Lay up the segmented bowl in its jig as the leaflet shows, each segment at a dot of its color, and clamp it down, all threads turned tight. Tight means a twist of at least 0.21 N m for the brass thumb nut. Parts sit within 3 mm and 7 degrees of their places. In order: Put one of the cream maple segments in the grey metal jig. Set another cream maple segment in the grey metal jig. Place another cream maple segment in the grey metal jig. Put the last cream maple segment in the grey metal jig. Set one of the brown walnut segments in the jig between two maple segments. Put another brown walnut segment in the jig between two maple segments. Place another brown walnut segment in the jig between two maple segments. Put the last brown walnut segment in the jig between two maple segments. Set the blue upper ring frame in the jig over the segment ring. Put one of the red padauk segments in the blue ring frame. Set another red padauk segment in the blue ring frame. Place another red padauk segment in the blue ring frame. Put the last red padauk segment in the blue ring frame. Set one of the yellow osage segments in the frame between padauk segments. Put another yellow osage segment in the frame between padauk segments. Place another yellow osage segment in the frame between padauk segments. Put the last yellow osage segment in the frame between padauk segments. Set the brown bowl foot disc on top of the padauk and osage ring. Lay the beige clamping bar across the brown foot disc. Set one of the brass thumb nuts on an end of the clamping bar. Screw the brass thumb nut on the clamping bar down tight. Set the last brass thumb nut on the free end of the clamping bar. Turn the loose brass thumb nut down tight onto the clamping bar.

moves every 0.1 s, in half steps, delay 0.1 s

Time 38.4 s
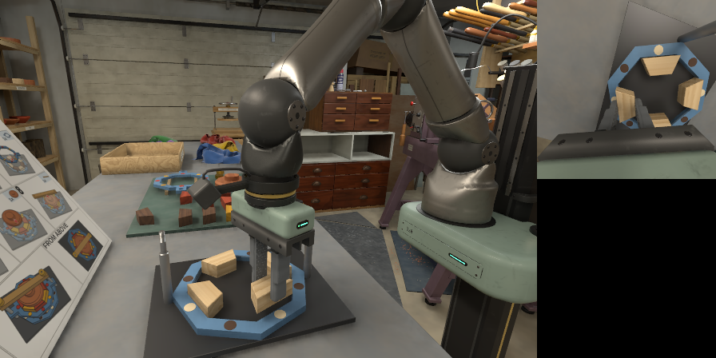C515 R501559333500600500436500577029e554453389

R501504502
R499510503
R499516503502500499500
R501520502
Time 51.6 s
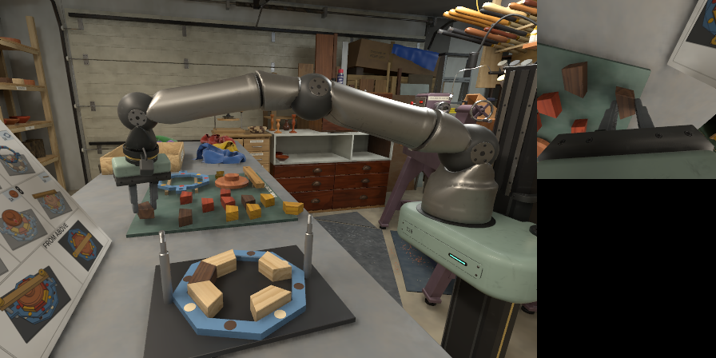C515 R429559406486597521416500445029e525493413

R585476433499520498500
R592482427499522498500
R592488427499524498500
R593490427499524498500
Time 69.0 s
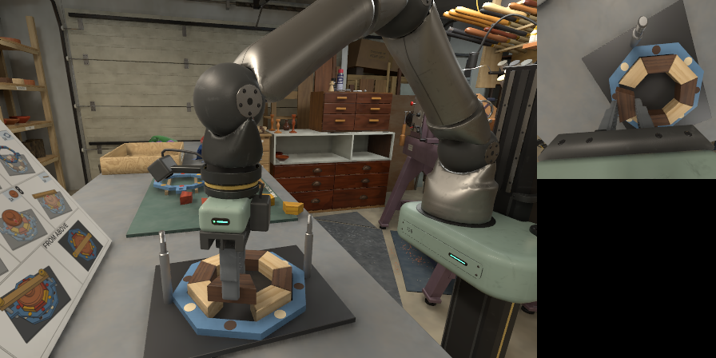C515 R490556330500600500509500600029e553458381

R497512504502500499500
R499516503
R500518500
R500518500
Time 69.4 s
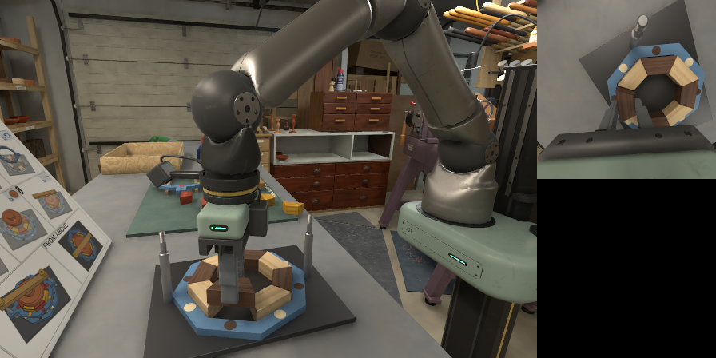C515 R489558330500600501509499600029e552459381

R500520500
R500520500
R500520500
R500516500
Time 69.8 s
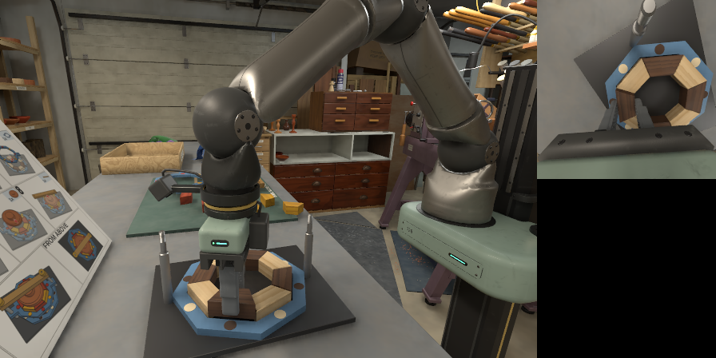C515 R489562330500600501509499600029e551461380

R500510500
hold
hold
R500502500500500500513
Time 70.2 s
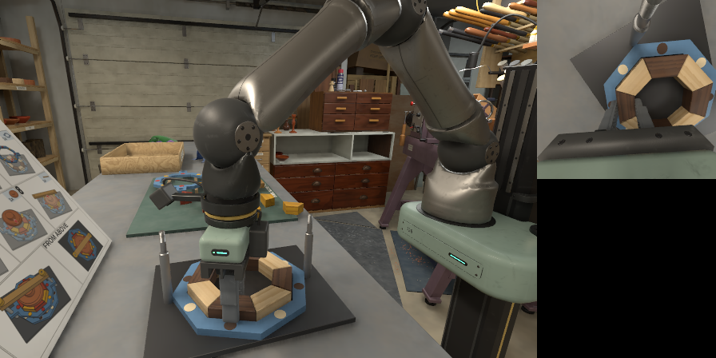C515 R489565330500600501509499600029e550462380

hold
hold
hold
R500490500
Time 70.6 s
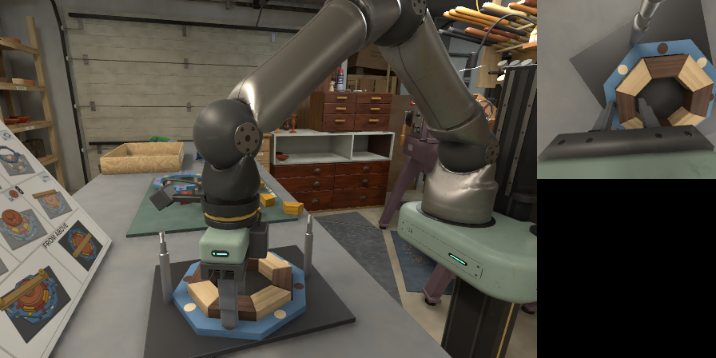C515 R489565330501600501509499600042e550462380

R500474500
R496466515500496500486
R488466539500490500500
R476470571500484500500
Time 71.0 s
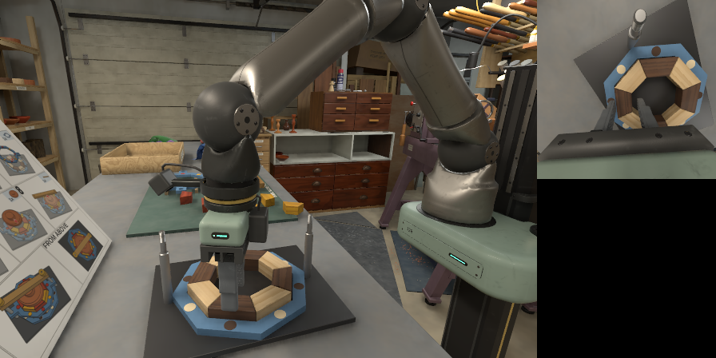C515 R489560333500600501507499600028e551460381

R469476597500478500500
R463482613500476500500
R463486617500474500500
R464488619500472500500
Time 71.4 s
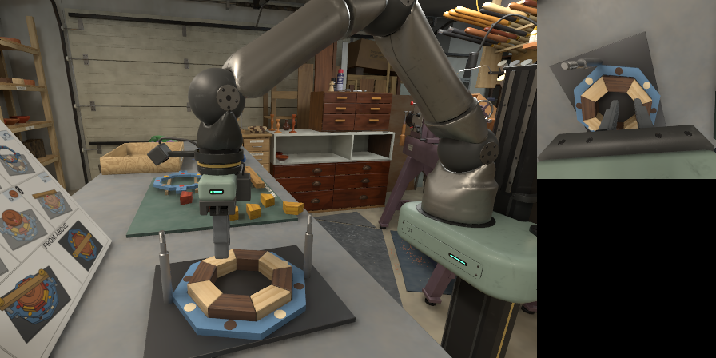C515 R483555351500600501493499600028e551455393

R462490620500472500500e489498570
R462492620502474499500
R461494618500474500500
R462494616500472500500
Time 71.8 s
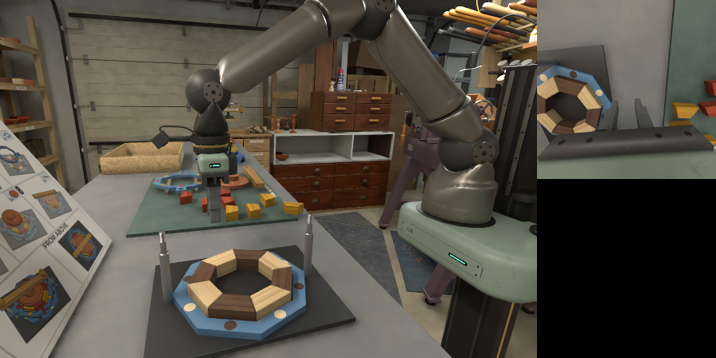C515 R473552381500600501469499595028e550454408

R462496620500472500500
R462496620500472500500
R461496618500472500500
R463498617500474500500
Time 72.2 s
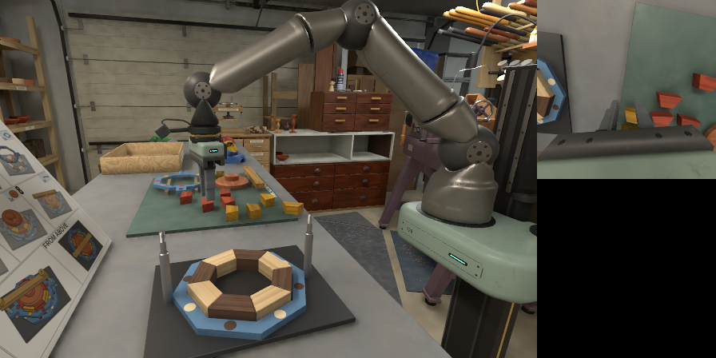C515 R465551408500600500450500586028e547457421

R461498618500474500500
R461498618500472500500
R463500617501472502500
R464502619501472502500
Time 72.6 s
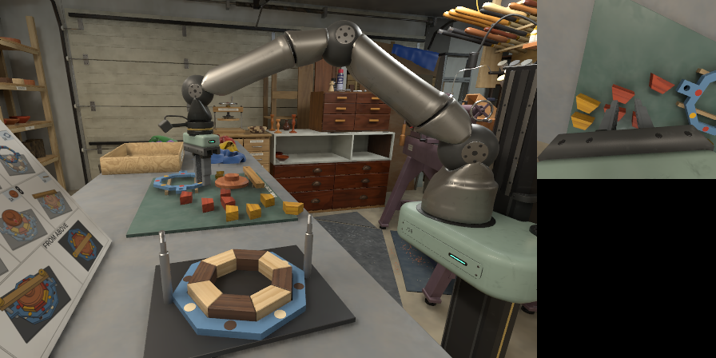C515 R457551431500600500435500576028e543464433

R461504618500472500500
R462508616500474500500
R463510608501476502500
R470514590503480501500
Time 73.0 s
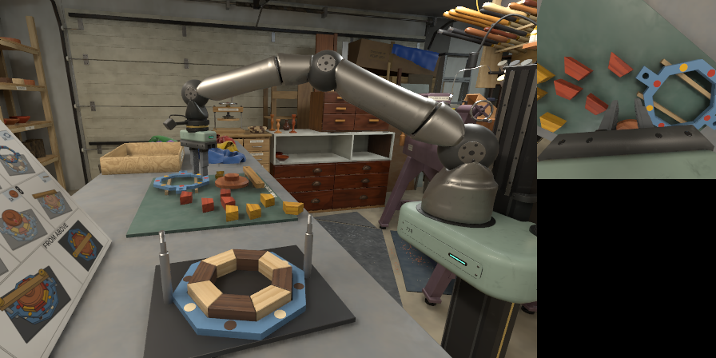C515 R449552460500600499419500558028e538478444

R478518561502486499500
R490514534501492502500
R495506513
hold
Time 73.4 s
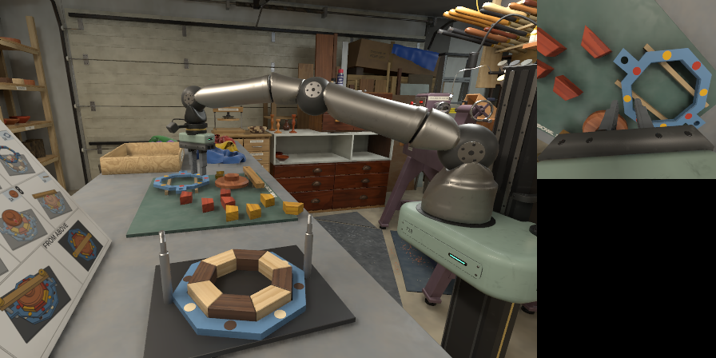C515 R445555472500600500414500551028e532494448

hold
hold
R500512500
R501524502
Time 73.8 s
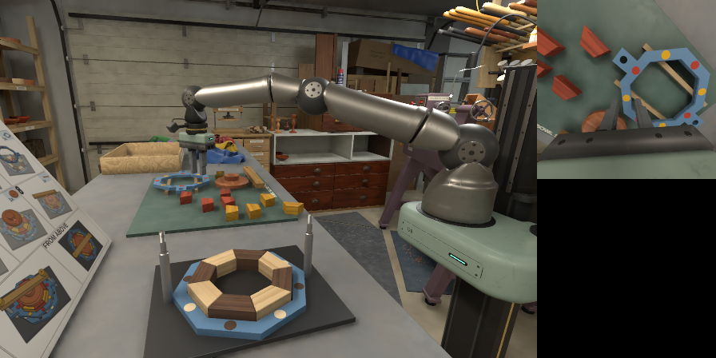C515 R445555472499600500414499551028e532494448

R501532502
R499534503
R498530501
R500522500
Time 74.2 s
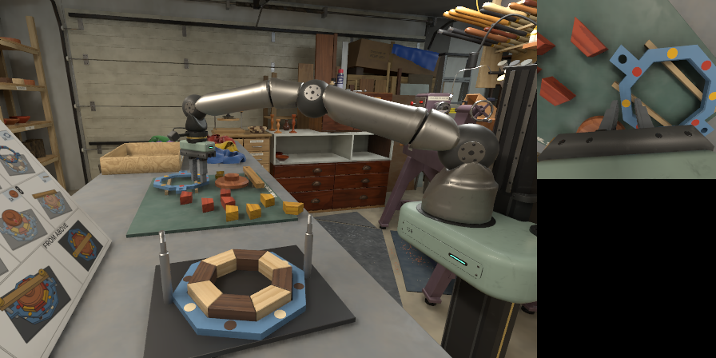C515 R445562473500600500414500551028e532495449

R500512500
R500506500
R500502500
hold
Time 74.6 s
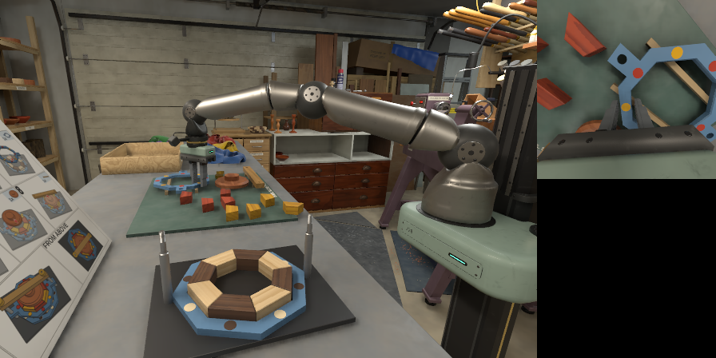C515 R445565473500600500414500551028e532496449

R500500500500500500481
R500500500
hold
hold
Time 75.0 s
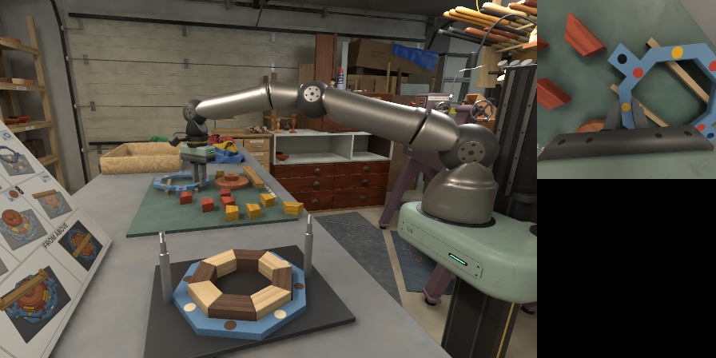C515 R445565473500600500414500551019e532496449

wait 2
R500482500500498500500
R501464497500496500500
R510444480500486500500
R520432459500474500500
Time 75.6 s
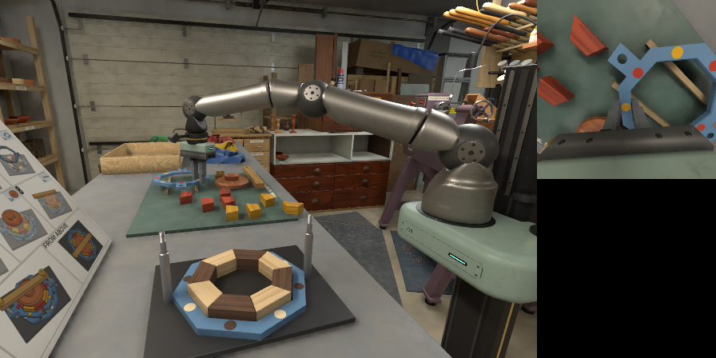C515 R445561473500600500413500549019e532495449

R533432435500464500500e542406495
R544442415500454500500e549400492
R549454403500452500500e550408485
R551462398500454500500e547420478
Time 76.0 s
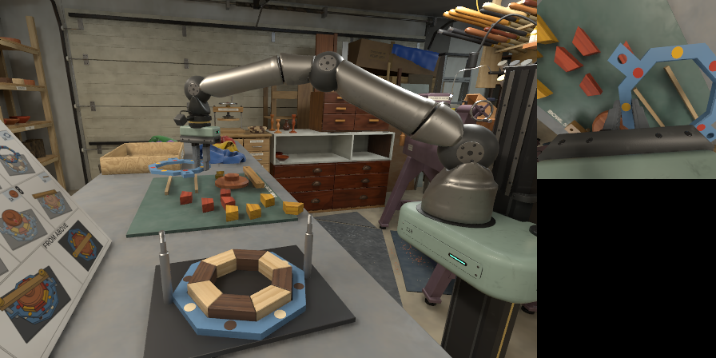C515 R451547459500600500403500524019e540475447

R551470398499456498500
R551472398499456498500
R551476398500458500500
R552480395498460501500
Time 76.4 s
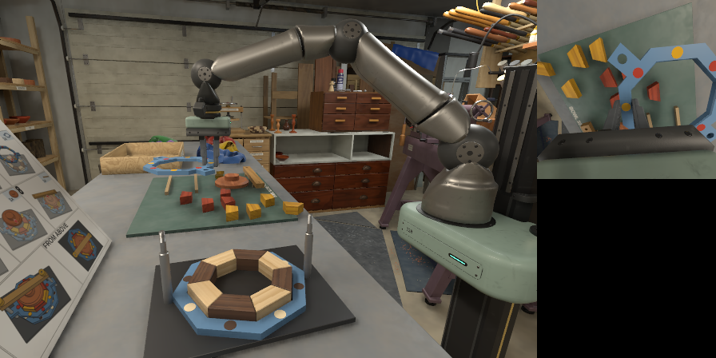C515 R463540436500600501401500489019e550460441

R555482396497460499500
R553484397499460498500
R552486395500460500500
R552488395500460500500
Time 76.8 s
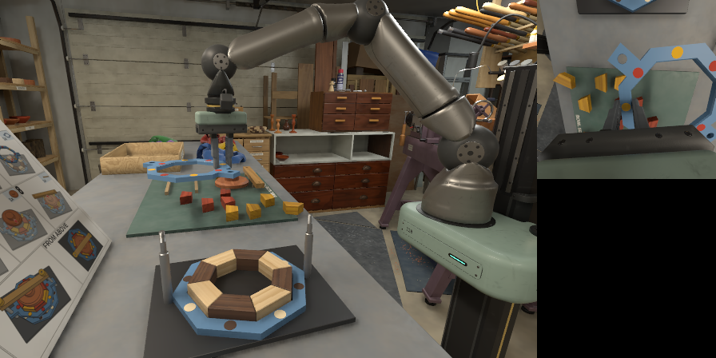C515 R475536413500600500409500459019e558450434

R552490395500462500500
R552492395500462500500e514484478
R554494395498460501500e509488478
R553498397497462499500
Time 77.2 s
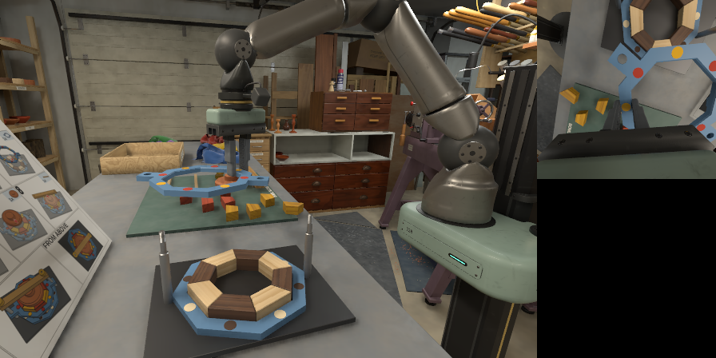C515 R486534389500600501425500433019e563445428

R549504403499464498500
R545508412500466500500
R533512435500476500500
R520514459498484501500
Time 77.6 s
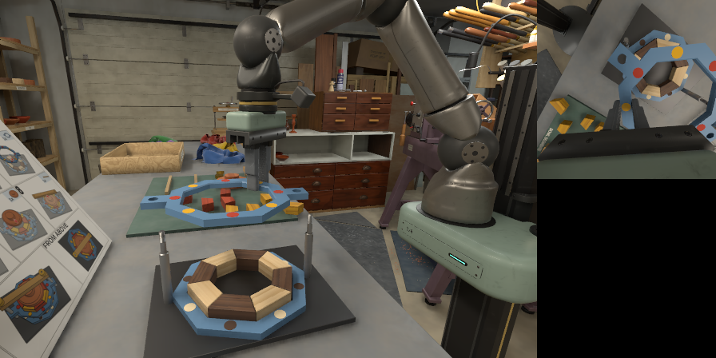C515 R497535368500600500447500415019e563444421

R508510480
hold
R498500501
hold
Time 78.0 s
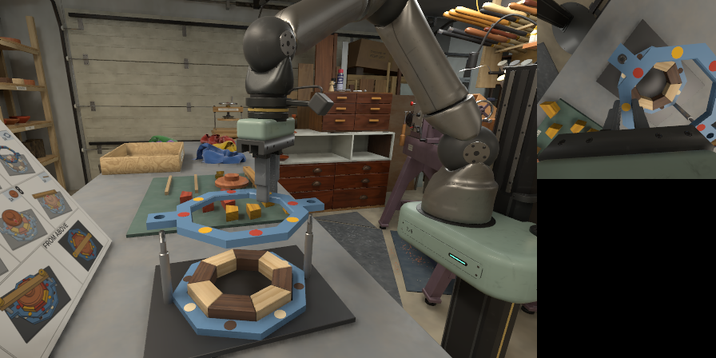C515 R500537362500600500453500412019e562444420

hold
hold
R501504502
R502508504
R501514502
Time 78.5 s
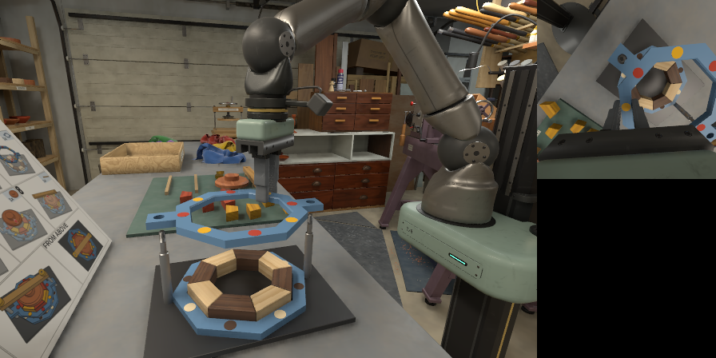C515 R500537363500600500453500412019e562444420

R500520500
R500526500
R500530500
R500530500
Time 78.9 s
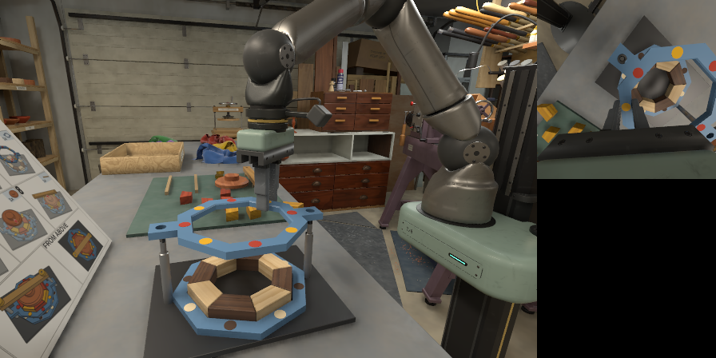C515 R500541363500600500453500412019e560445420

R500526500
R500522500
R500520500
R500522500
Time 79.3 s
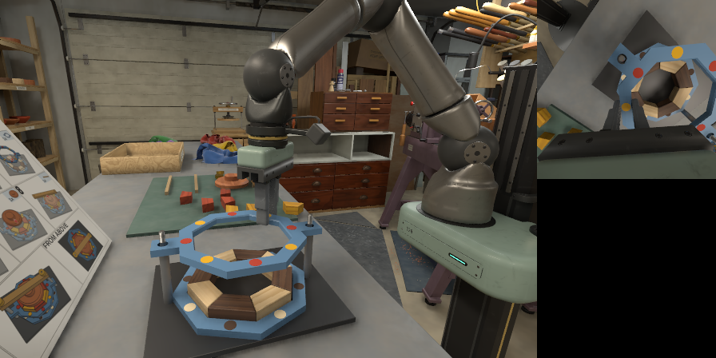C515 R500547363500600500453500412019e558447419

R500528500
R500536500
R500538500
R500534500
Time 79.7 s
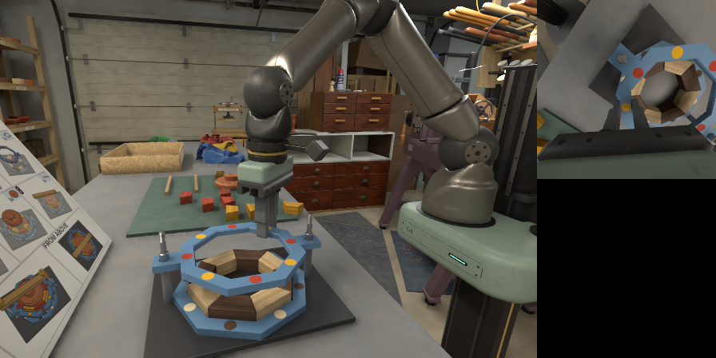C515 R500553363500600500453500412019e555450419

R500530500
R500524500
R500516500
hold
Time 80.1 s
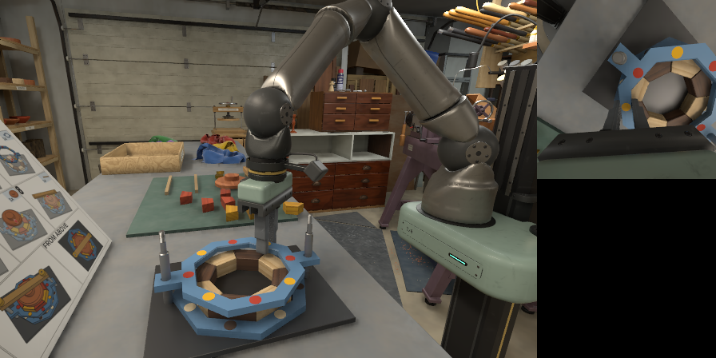C515 R500560363500600500453500412019e552452418

hold
R500500500500500500513
hold
hold
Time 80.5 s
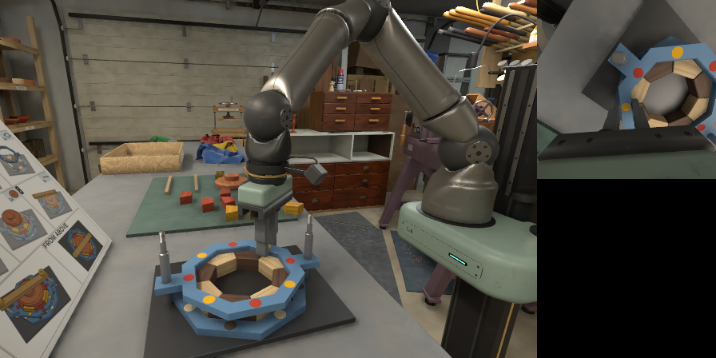C515 R500562363500600500453500412031e551452418

hold
R500498500
R500484500
R498468505500502500510
R489462528500510500500
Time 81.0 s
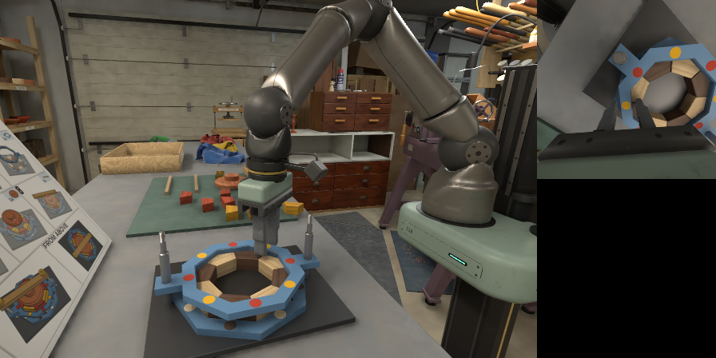C515 R500559363500600500453499412032e552452418

R480466556500518500500
R470474585500526500500
R462480607500532500500
R459486615500534500500
